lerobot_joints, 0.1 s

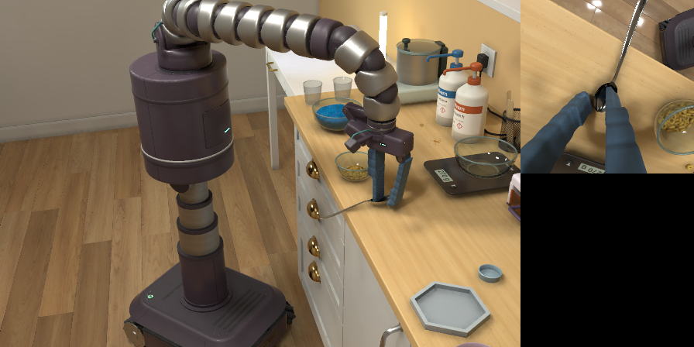R joints 37 29 -18 1 4 29 -83, 723 -115 20, 2 3 -100, -99 15 -1, 28. Torso joints 283. Camera 1255 -1300 831, -52 69 -50, 82 57 -5
{"j1.pos": 36.7, "j2.pos": 28.9, "j3.pos": -17.8, "j4.pos": 1.1, "j5.pos": 3.8, "j6.pos": 29.1, "j7.pos": -82.8, "grip.pos": 24, "t1.pos": 283.0}

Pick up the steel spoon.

{"j1.pos": 37.0, "j2.pos": 28.9, "j3.pos": -18.0, "j4.pos": 1.2, "j5.pos": 4.0, "j6.pos": 29.0, "j7.pos": -83.7, "grip.pos": 24, "t1.pos": 282.9}
